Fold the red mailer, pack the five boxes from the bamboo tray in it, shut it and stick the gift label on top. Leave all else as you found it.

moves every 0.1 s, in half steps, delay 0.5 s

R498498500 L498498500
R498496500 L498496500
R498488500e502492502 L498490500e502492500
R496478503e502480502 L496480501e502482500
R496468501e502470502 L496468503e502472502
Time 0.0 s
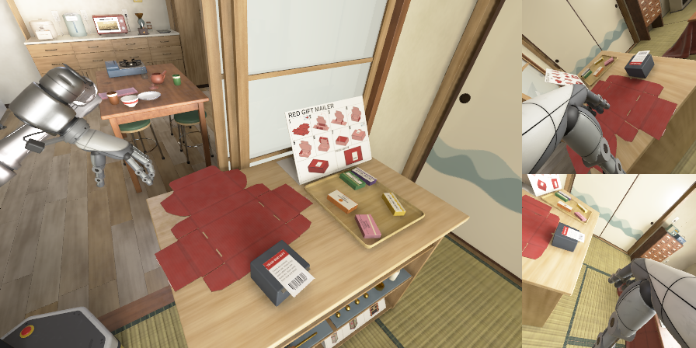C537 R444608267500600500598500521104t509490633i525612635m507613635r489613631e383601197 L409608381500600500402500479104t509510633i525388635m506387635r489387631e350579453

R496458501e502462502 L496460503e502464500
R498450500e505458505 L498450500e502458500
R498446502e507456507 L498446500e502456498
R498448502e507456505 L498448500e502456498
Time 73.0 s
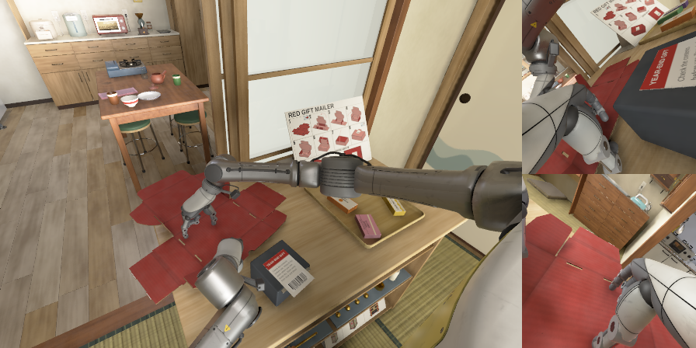C537 R449666390498600500414499448057t510499634i516598636m507547580r489543571e549599376 L481668359501597522498522403024t515477622i517421624m506453581r489456572e441634245

Ri499507499 L492484503516500500500
Rt500503501 L490484503516500500500t501496500
L489484506516500500500
L489482508516500500500
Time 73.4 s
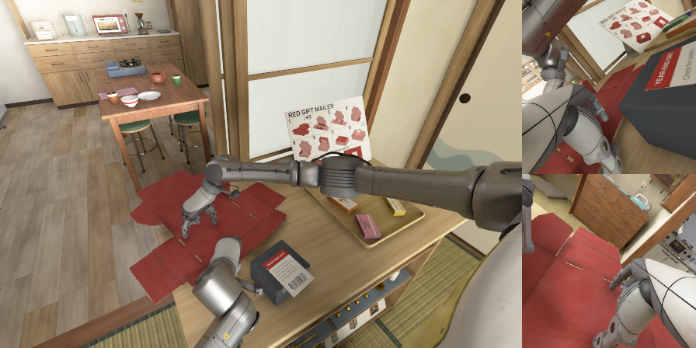C537 R449666390499600500414499448057t510500633i516599636m507547580r489543571e549599376 L480665360501594534498534406025t515479622i517421624m506453581r489456572e444637239

L489482508514500502500t501494499
Ri501501500 L486480514512500502500
Ri502500500 L483478523510500500500t501493499
Rt501504501i502499500 L480480527508498501500
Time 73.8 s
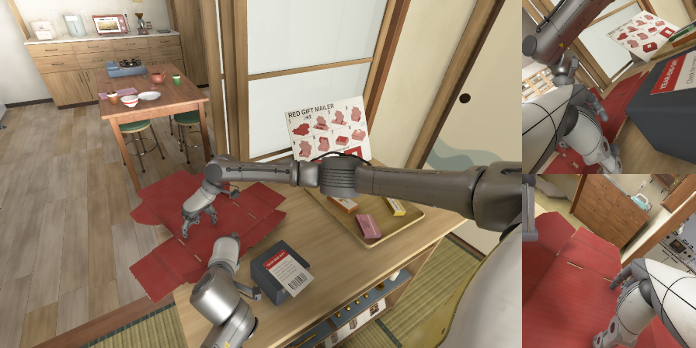C537 R449666390499600500414499448058t510501633i516601635m507547580r489543571e549599376 L480662361501590543499543410027t515480623i517421624m506453581r489456572e447639236

Ri502498501 L480480529506496501500t501493500
Rt501505501i502497501 L482480529504492499500
L484482527504490499500t501494500e504504526
Ri502496501 L489488520e503502518
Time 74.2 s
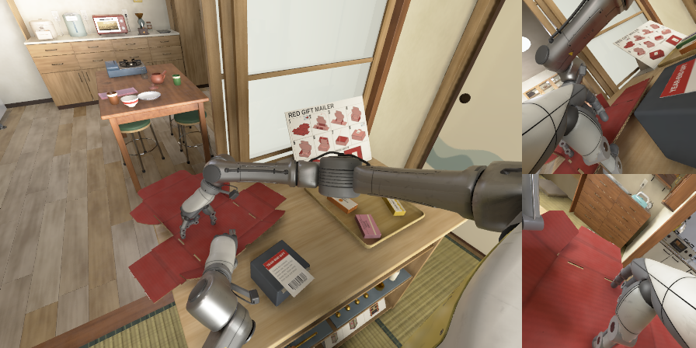C537 R449666390500600501414500448060t510500634i515605635m507547580r489543571e548599376 L477657363500585552499552415026t515480622i517421624m506453581r489456572e450640233

Rt501506501 Le500500510
Ri503495501 Lt501494499
Ri503494501
Rt501507501i503493501 L497498505
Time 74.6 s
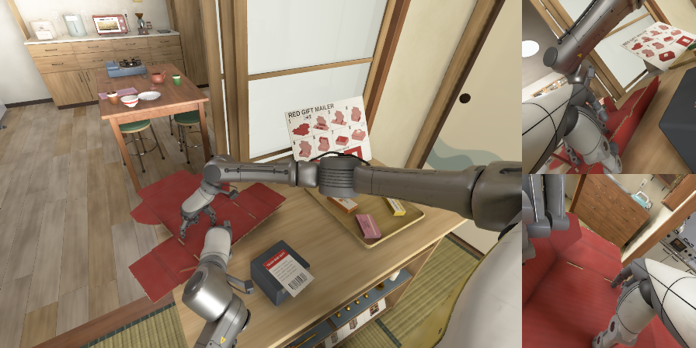C537 R448666390500600501414500449060t510500634i515605635m507547580r489543571e548599376 L474654368499583555503555417024t515478622i517421624m506453581r489456572e451641237

R508528499500500498500 L480492515504498501500
R508530499501498494500t501508501i503492502 L463488526506496501500
R508530499501498494500 L458492531506496501500
Ri502490502 L458500533
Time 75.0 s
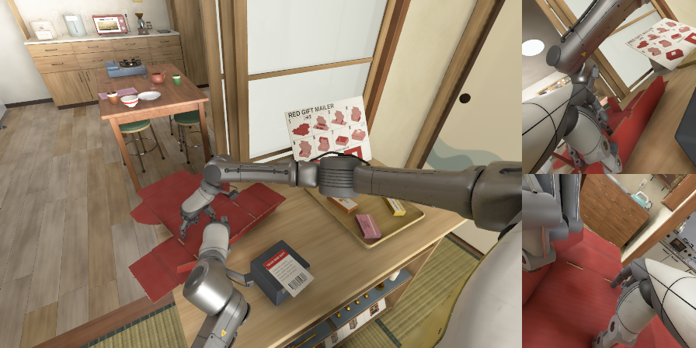C537 R448666390500600501414500449060t510499634i515605635m507547580r489543571e548599376 L472653369497583556505556417024t515477623i517421624m506453581r489456572e451642238

Ri503489502 L460508532
Rt501506500i504487502 L459520535
Ri504486502 L457536537
Ri505485502 L457548537t500499503
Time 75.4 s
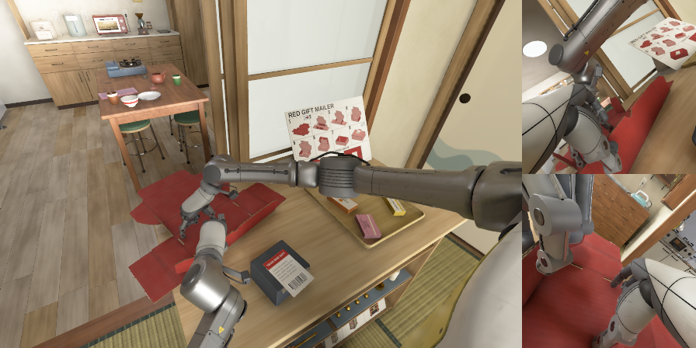C537 R448666391500600501414501449060t510500634i516605634m507547580r489543571e548599375 L469652372496582558506558419023t515476622i517421624m506453581r489456572e451641239

Ri507483503 L466548531
Rt500501501 Lt499504503
Ri502491502 L500502502t499505503
Rt500499500i501491501 Lt499506503
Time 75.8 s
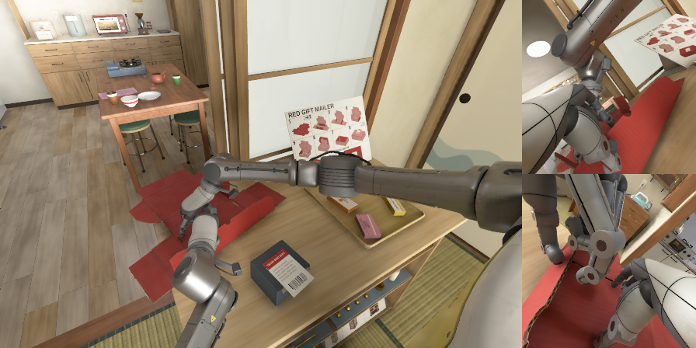C537 R448665391499600502414500449059t511502634i514606634m507547580r489543571e547598375 L464651377496581559506559420020t516474619i517421624m506453581r489456572e449640243

L498506502500498500500t499507503
Ri501492501 L491516497500494500500t499507503
Rt500498500i500492502 L485526492500490500500t499508503
Ri500493502 L483538493498490500500t498510503i500499500
